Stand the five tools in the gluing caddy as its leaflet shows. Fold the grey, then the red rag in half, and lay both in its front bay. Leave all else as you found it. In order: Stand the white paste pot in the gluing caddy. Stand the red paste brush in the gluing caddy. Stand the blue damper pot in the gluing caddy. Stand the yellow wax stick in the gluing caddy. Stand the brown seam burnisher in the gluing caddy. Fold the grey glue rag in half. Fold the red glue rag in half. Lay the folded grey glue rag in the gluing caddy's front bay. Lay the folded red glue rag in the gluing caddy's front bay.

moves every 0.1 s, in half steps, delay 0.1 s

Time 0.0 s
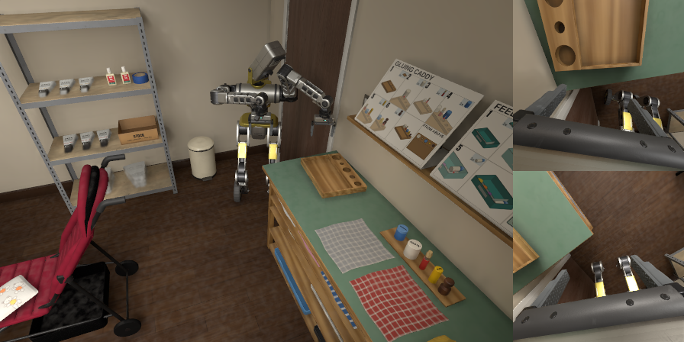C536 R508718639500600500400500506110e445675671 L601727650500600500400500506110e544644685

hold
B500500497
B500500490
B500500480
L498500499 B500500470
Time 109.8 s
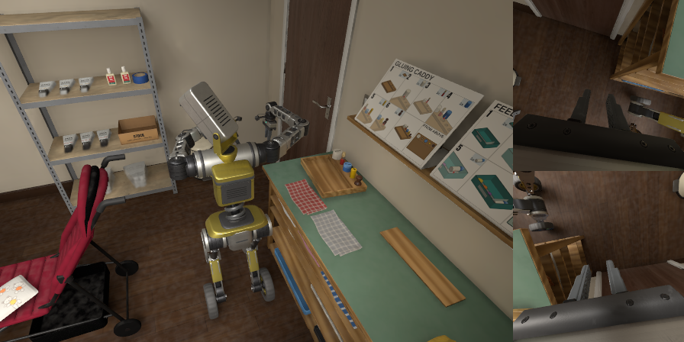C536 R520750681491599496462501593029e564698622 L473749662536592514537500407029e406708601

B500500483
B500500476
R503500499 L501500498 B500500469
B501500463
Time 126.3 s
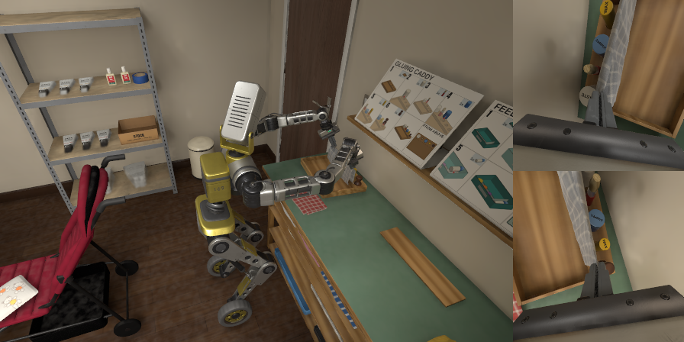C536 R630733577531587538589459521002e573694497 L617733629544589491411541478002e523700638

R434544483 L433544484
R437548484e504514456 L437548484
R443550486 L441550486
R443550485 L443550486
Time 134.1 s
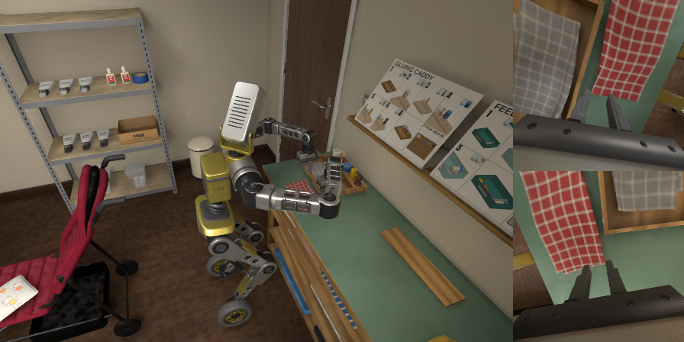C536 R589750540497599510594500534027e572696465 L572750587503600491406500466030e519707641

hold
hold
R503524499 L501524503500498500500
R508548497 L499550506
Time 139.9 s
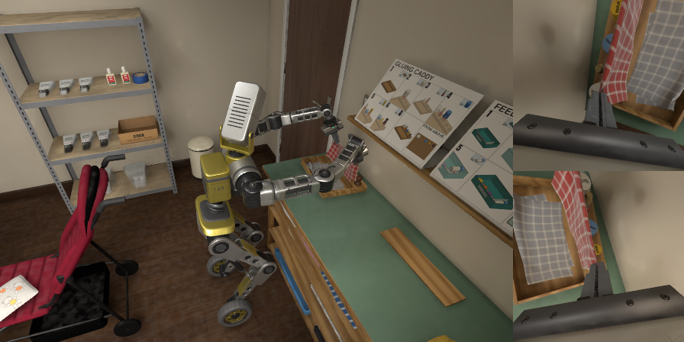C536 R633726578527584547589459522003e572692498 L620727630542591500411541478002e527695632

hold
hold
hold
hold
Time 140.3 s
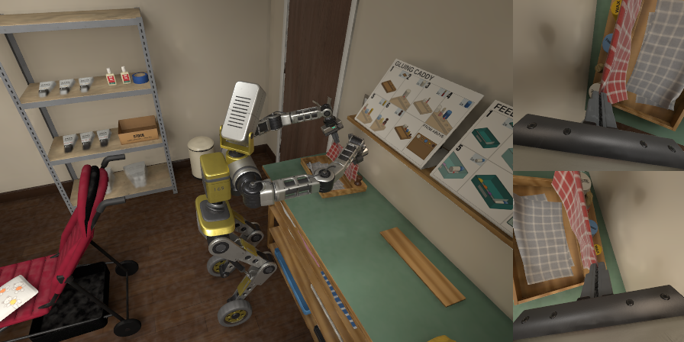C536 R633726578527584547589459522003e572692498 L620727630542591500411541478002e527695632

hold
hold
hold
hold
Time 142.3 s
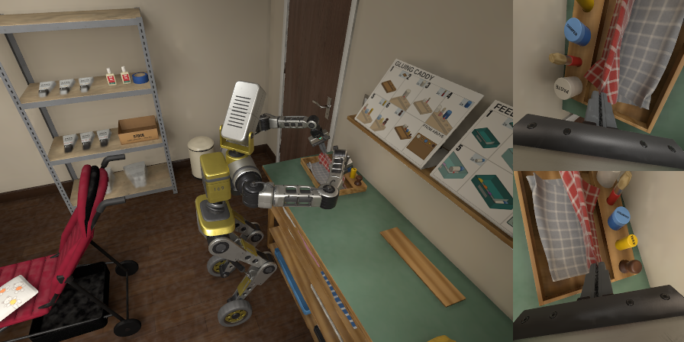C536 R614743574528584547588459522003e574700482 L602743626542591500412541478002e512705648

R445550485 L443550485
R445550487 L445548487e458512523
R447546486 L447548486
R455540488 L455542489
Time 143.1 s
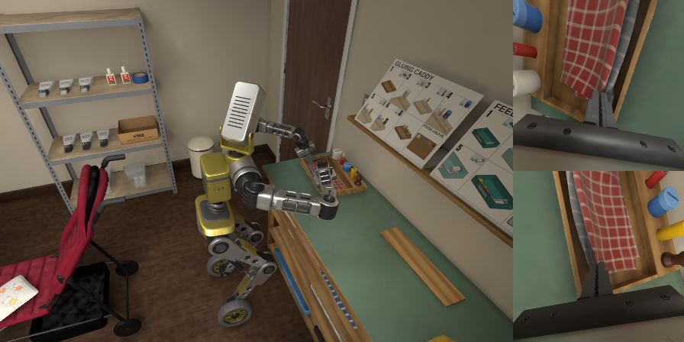C536 R598758570527584547589459522003e573706473 L585758622542591500411541478002e498712656

hold
hold
R503500499500500500511 L500500500502500501511
hold
L500500500500500500500
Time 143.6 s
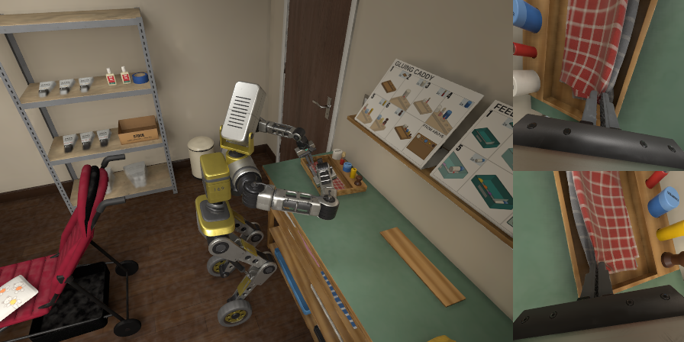C536 R598758569527584547589459522011e573706472 L584758622542591500411541478013e498712655

hold
hold
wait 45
R500498500500500500504 L500498500500500500504
R492486499 L492486499
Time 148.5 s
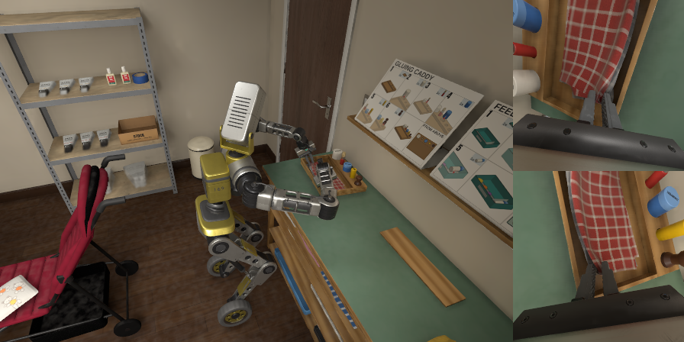C536 R598758569527584547589459522014e573706472 L584758622542591500411541478013e498712655

R480466496500500500508 L480466496500500500507
R472450490501500503500 L472450495499500502500
R471444487499500506510 L468444497498500506509
R471436481497500512500 L466436503497500512500
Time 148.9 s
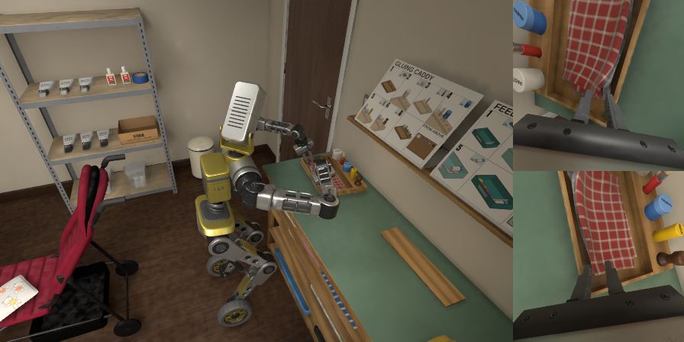C536 R594751568527584547589460522023e573703471 L581752621541591500411540478024e496709657

R470424474494500519510 L461424510497500518510
R468418469494500524500e495454485 L458416512495500522500e502482501
R468416469494500524507 L458416512494500524507e506458501
R471424472493500521500 L463428510494500524500
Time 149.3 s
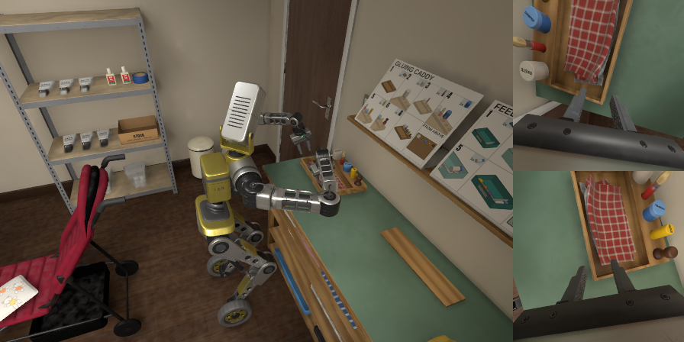C536 R587736563516588544593472523043e572695467 L573736623531595497407529477043e495704658

R475436476495500517500 L467436510496500520500
R487458486497500512500 L478460506497500512500
R494484493 L492482503498500504500
L500498500
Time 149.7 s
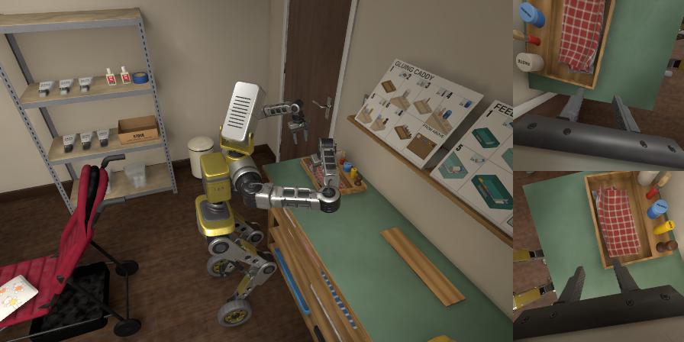C536 R582722558505591541596484523050e571689466 L566723625518598494404516476050e496696657

hold
hold
hold
L520516504506508502500
L540534508511516505500
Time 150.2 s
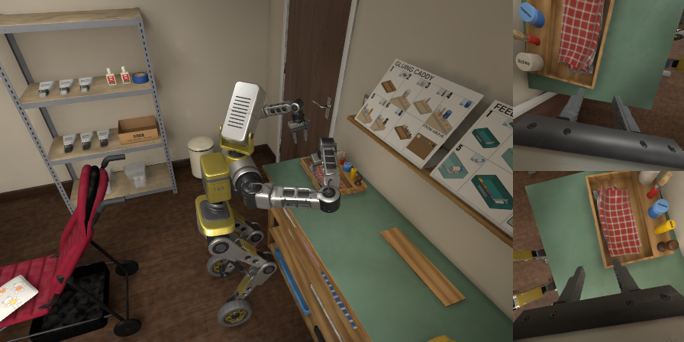C536 R582722558504591541596485523050e571689466 L566722625517598494404515476050e496696657

R502500501 L556548511515522506500
L564552514517526505500
L565556515517528505500
L567556516517528505500
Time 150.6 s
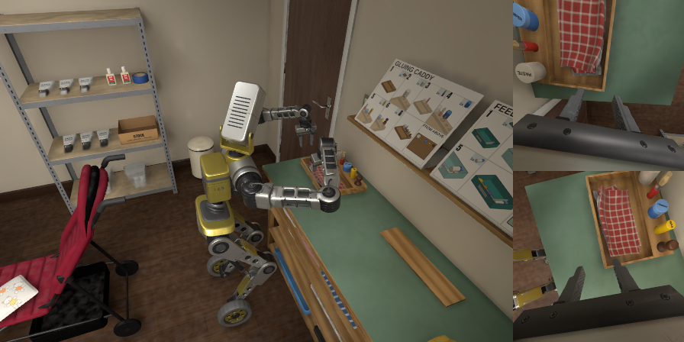C536 R582722558504591541596485523050e571689466 L577731627513599501401513493050e506698652

L567554516517528505500
L568554514520528504500
L568554514520526504500
L567554516518526503497
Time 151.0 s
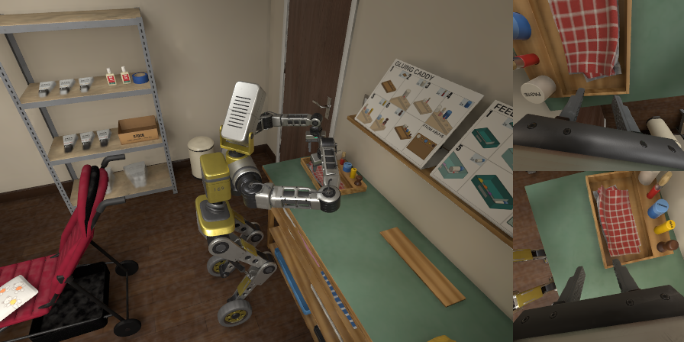C536 R582722558505591541596485523050e571689466 L591743630509599512401507515050e517700643

L559548514516524504497
L548538510514520504500
L528522505508512501500
L512506503
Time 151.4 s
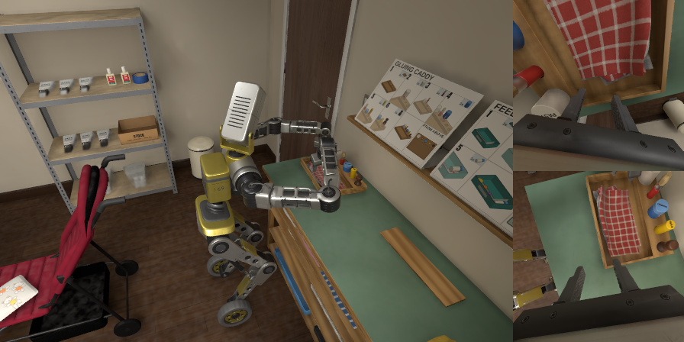C536 R582722558505591541596485523050e571689466 L603754633508597522405501532047e528703631

hold
L500498500501500498500
hold
hold
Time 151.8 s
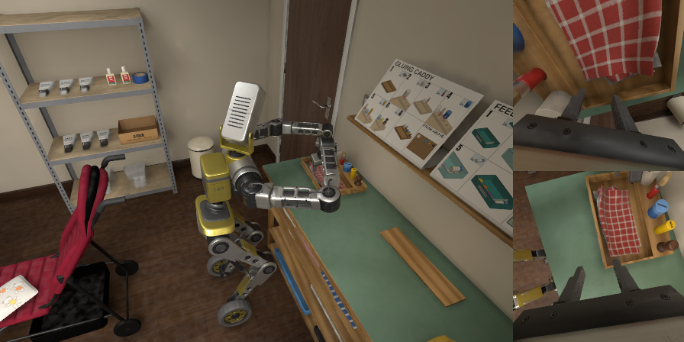C536 R582722558504591541596485523050e571689466 L605754633509597523406501534047e528703630

hold
L503512497500510500503
L505522493500518500500e499506502
L502532494500514500500e497510503
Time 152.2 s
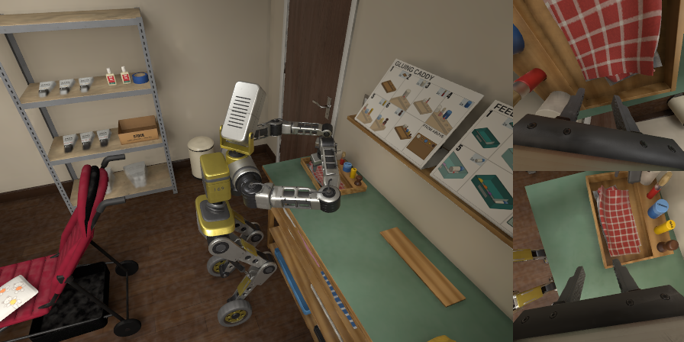C536 R582722558504591541596485523050e571689466 L605755633510597523407501537050e528704630

L501536498e500514500
L500532500e501514498
L501522498
L501514498
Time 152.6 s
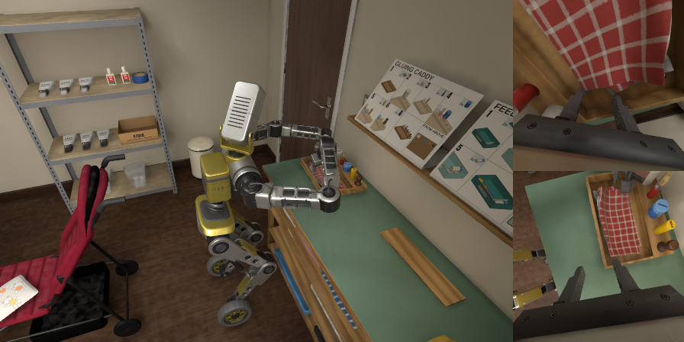C536 R582722558504591541596485523050e571689466 L605762632511597522410501543050e528706630

L500512500
hold
L500508500500500500493
L503508499500504500500
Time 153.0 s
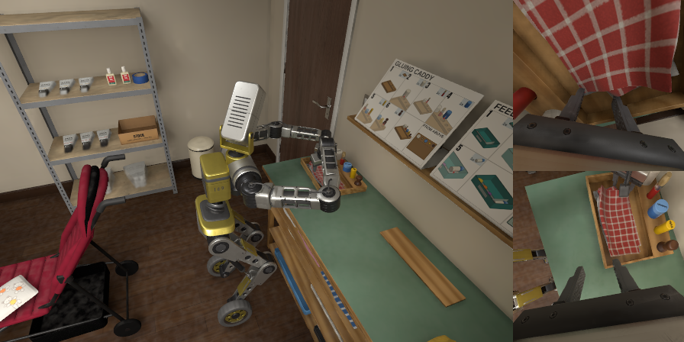C536 R582722558505591541596485523050e571689466 L605764632512597522409501543050e528707630

L504508500499508502493
L509508499499510502500
L509508499500512500492
L509508499500514500500
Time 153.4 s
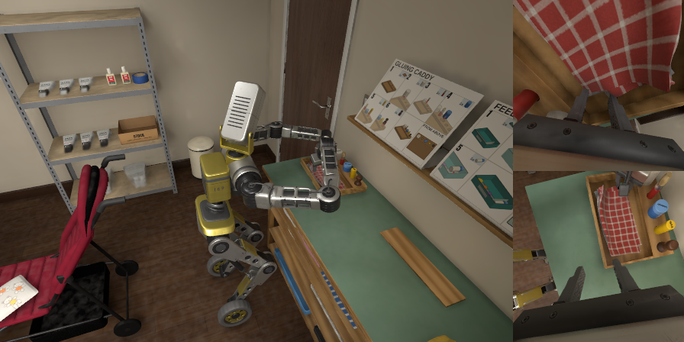C536 R582722558505591541596485523050e571689466 L607764632513597521412501547036e528707629

L509508499500516500494
L510508498500518500500
L510508498500522500495
L510508498500526500500
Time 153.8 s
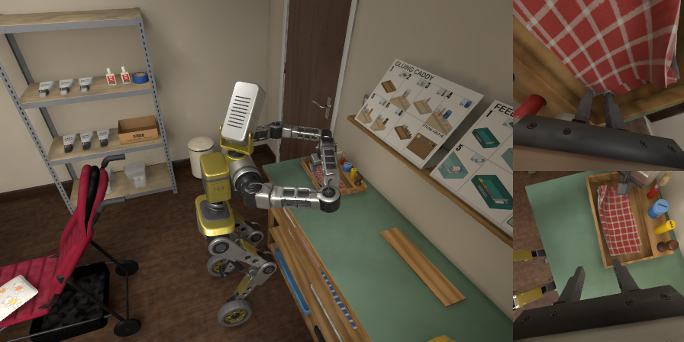C536 R582722558505591541596485523050e571689466 L608764631515597520417502555022e529707629

L508508497500528500500
L505508498499520502500
L503506499
L500500500
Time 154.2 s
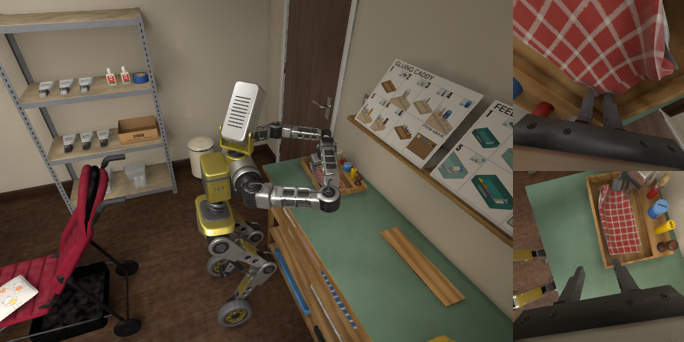C536 R582722558505591541596485523050e571689466 L610764631519597517429502570016e528707629

L500490500
L500474500
L500462500501498498509
L495464502500486500500
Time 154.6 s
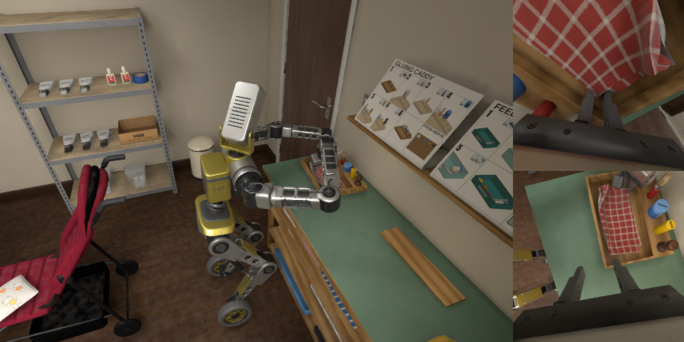C536 R582722558504591541596485523050e571689466 L610763631518597516429501571017e528706629

L491470505500474500518
L487478505500470500500
L483484504499468502511
L484488502501468503500
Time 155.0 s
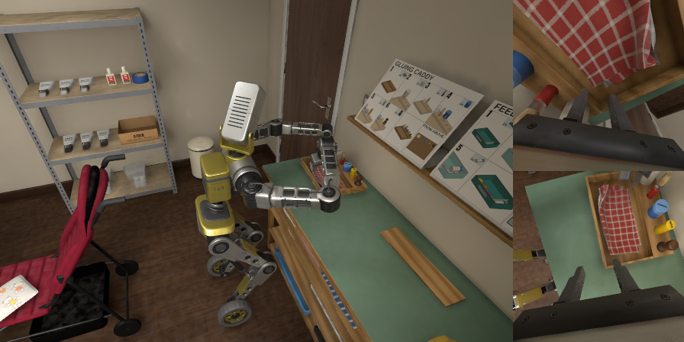C536 R582722558504591541596485523050e571689466 L609755631517597519421502561037e528703630

L487492501502472501500e500490500
L491498501500484500500e498490504
Le499498502
hold
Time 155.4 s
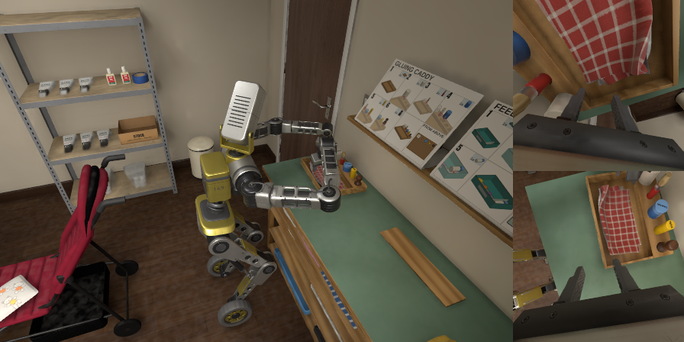C536 R582722558504591541596485523050e571689466 L606753632511597522409501542048e528701631

hold
L507516499502500501491
L514530497501498503500
L510538498
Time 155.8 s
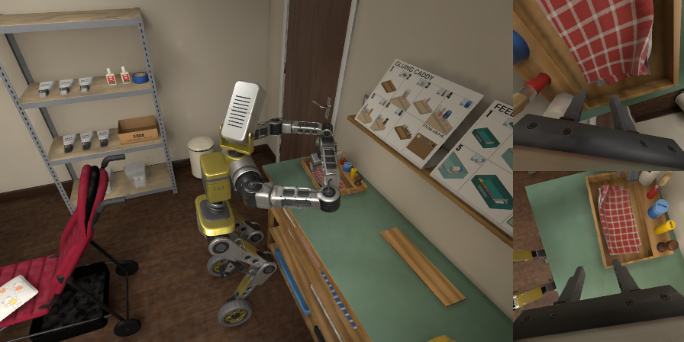C536 R582722558504591541596485523050e571689466 L606754632511597522409501542039e529702630

L503536499
L500532500
L500524500
L502516501
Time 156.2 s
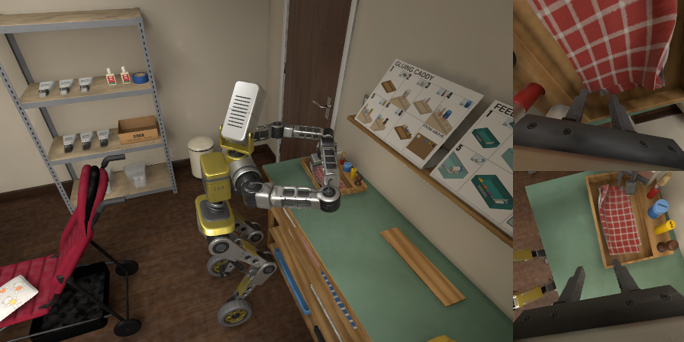C536 R582722558504591541596485523050e571689466 L607762631510597522409500541039e530706626

L500510500
L500506500
L500508500500502500493
L503508499500506500500
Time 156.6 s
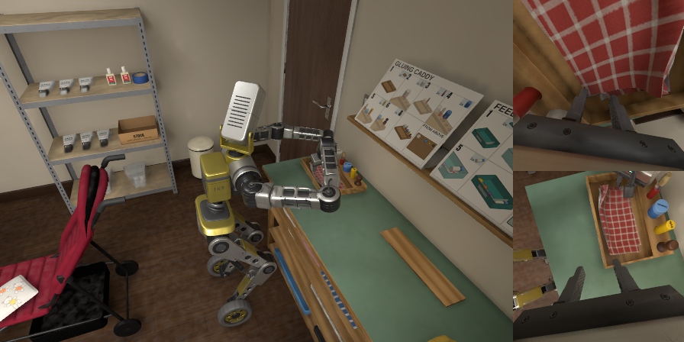C536 R582722558505591541596485523050e571689466 L608764632510597523409500541039e530707626

L506508501500510500494
L507508499500514500500
L507506499500516500495
L509508499500518500500
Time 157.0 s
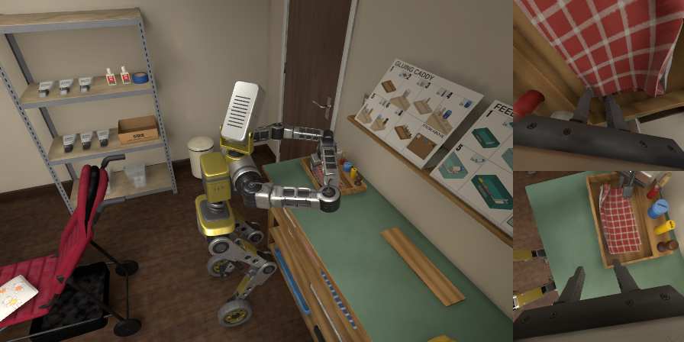C536 R582722558505591541596485523050e571689466 L609764631512597522412500548026e530707626

L509508499500520500495
L509508499497526501500
L509508499497528501500
L506508501500518500500
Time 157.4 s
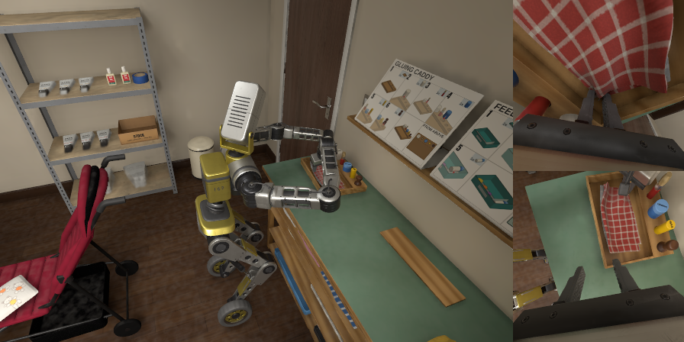C536 R582722558505591541596485523050e571689466 L610764631515597521419500558016e530707626

L502506501
L500500500
L500490500
L500474500
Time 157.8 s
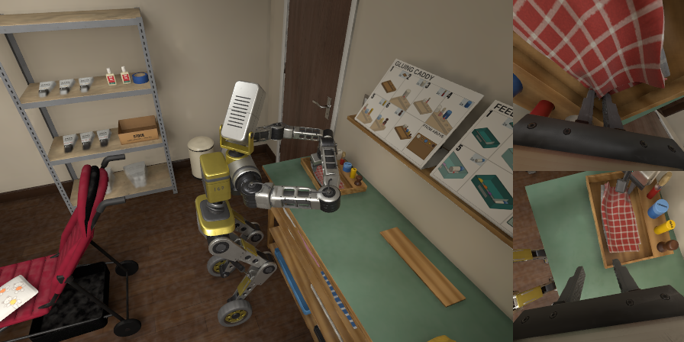C536 R582722558504591541596485523050e571689466 L611764631516597519426500567016e530707626

L499462502500500500513
L494460504498494499500
L491464507499488497525
L488472508499486497500e490478519
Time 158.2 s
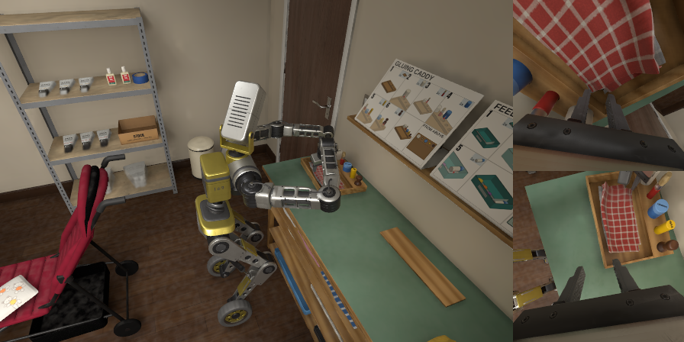C536 R582722558504591541596485523050e571689466 L611757631516597518424500566029e530704628

L486480507500486500500e492482514
L491488505
hold
hold
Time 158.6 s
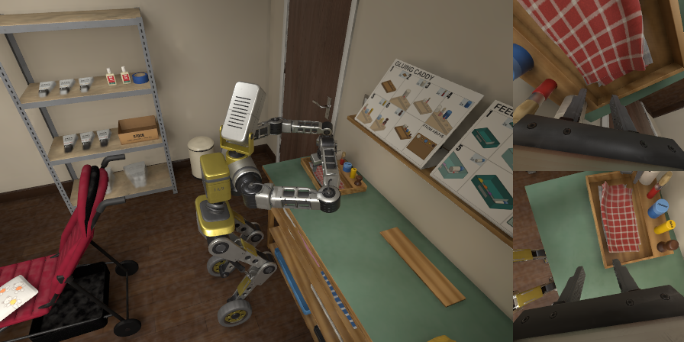C536 R582722558504591541596485523050e571689466 L608753633515597520419501559043e528701631

hold
L484508491499496502487
L467514481501494503474
L459518478
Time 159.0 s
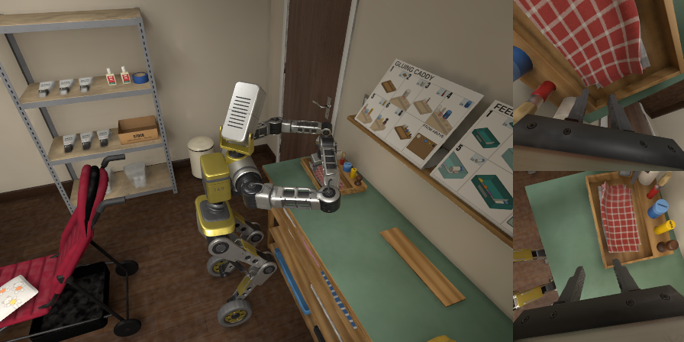C536 R582722558504591541596485523050e571689466 L606753631514597520418500557020e527701631

L459520478500498500497
L462522482
L469520487
L473520491
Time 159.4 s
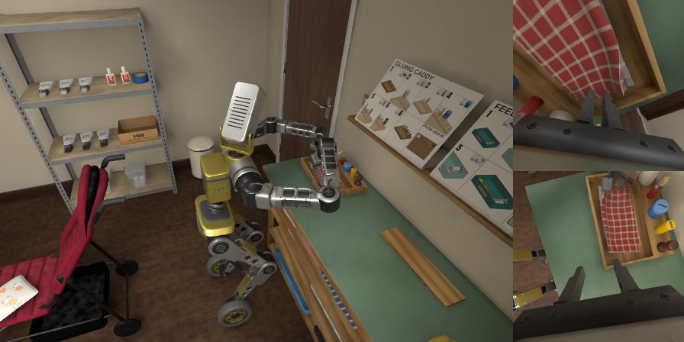C536 R582722558504591541596485523050e571689466 L597758627514597521417500556014e522704638

L477522492
L478520495
L482516497
L484512497
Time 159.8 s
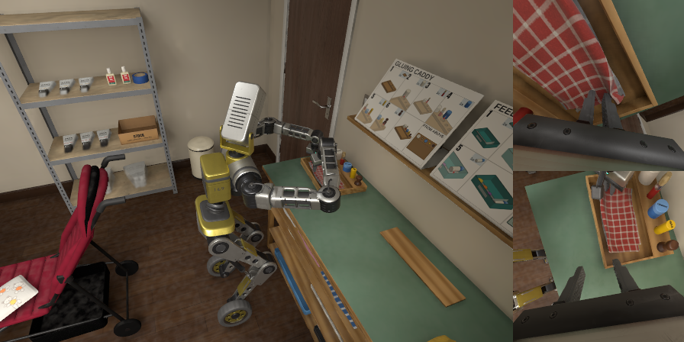C536 R582722558504591541596485523050e571689466 L592762626514597521417500556014e519706642

L483508499
L483504499
L481502498
L480502500
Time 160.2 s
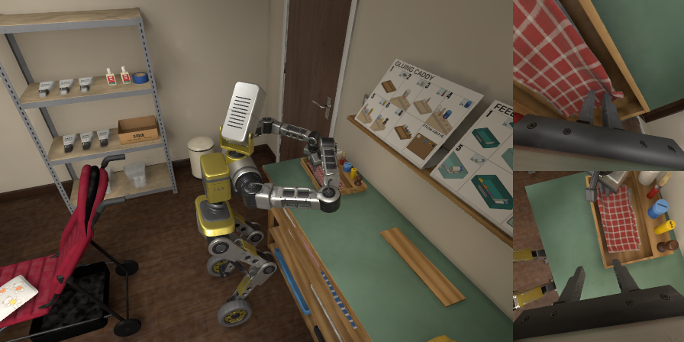C536 R582722558504591541596485523050e571689466 L589763625514597520417500556014e516707644

L482500501
L488492502
L496484500
L497470501500494500500
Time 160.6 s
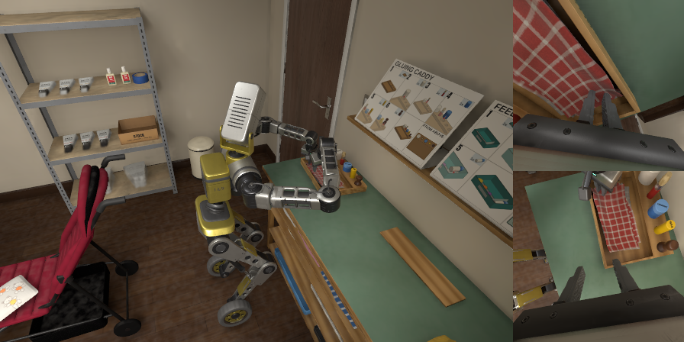C536 R582722558504591541596485523050e571689466 L586762625514597520417500556014e513707646

L498458504500484500506
L496446505500476500500
L493444506500472500500
L494464504500482500500
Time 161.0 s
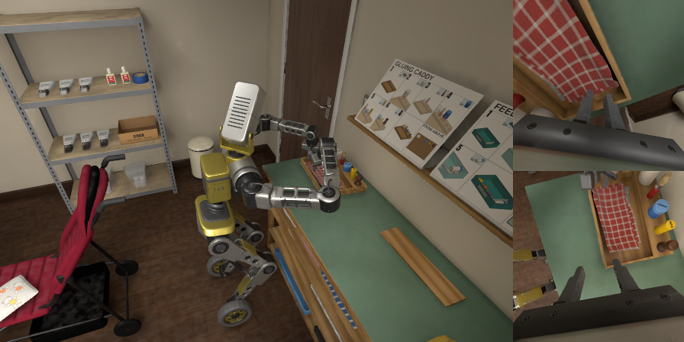C536 R582722558504591541596485523050e571689466 L585753626511597522411500545020e514704646

L499488502
L500500500
hold
hold
hold
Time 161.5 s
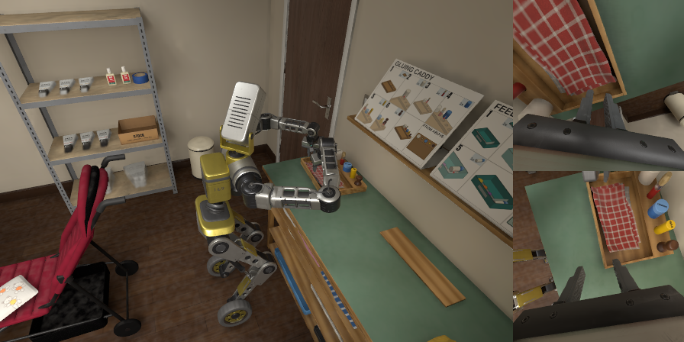C536 R582722558504591541596485523050e571689466 L584749627510597523408500540020e514702646

L481478503497492501509
L461454505493484501520e479476519
L449438507490480502500
L445434507488478502511
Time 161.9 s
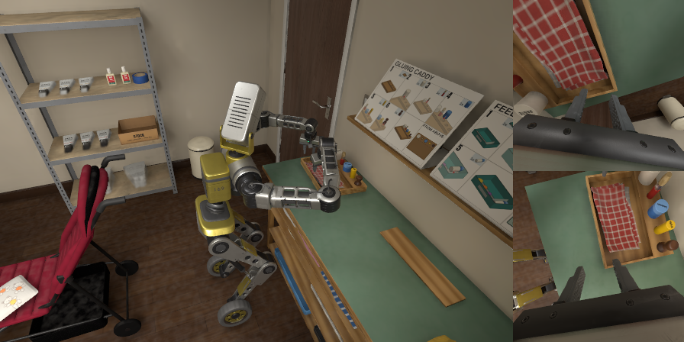C536 R582721558504591541596485523050e571689466 L579743627508598520405501533040e512700648

L444432509488478503500e461468525
L444430509490480504509e458456523
L447436506490480502500e460452518
L456448505490482502500e464456513
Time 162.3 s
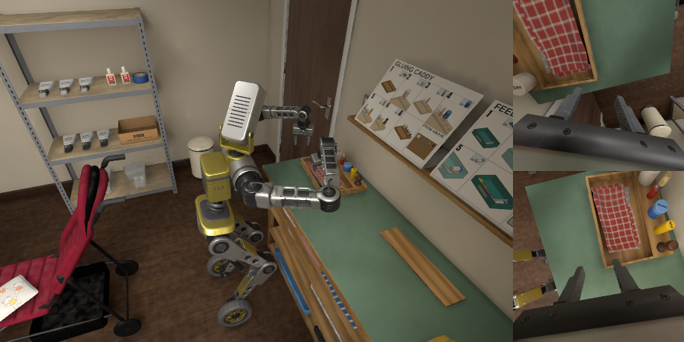C536 R582722558504591541596485523050e571689466 L567728629504599513402501517060e504692653

L475468502495490502500e481470505
L491490501
hold
hold
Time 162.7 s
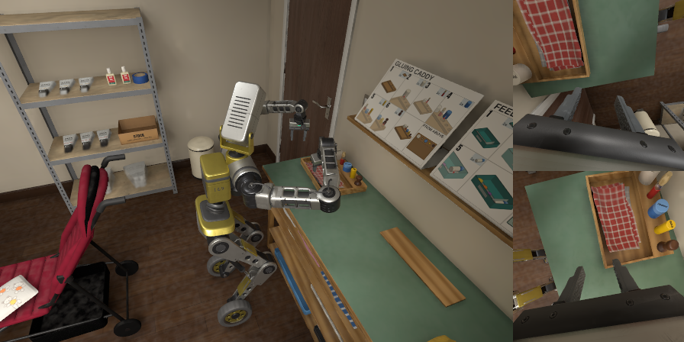C536 R582722558504591541596485523050e571689466 L562723630502599510401501511060e498686655

hold
hold
hold
hold
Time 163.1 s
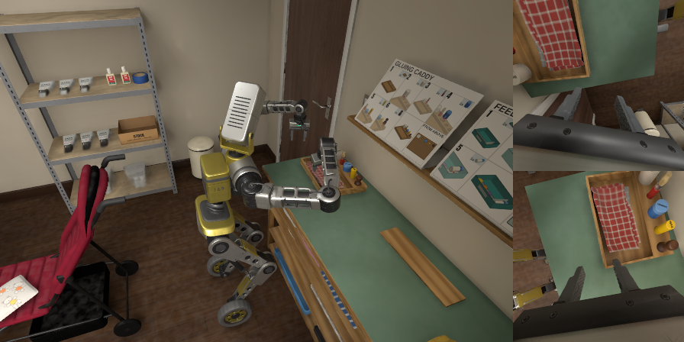C536 R582722558504591541596485523050e571689466 L562723630502599510401501511060e499686655

hold
hold
hold
hold
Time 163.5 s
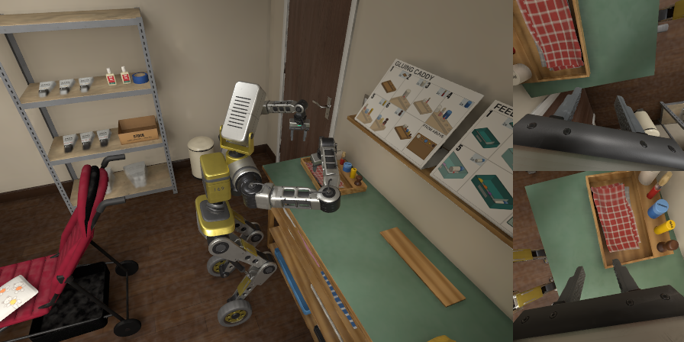C536 R582722558504591541596485523050e571689466 L562723630502599510401501511060e499686655

done
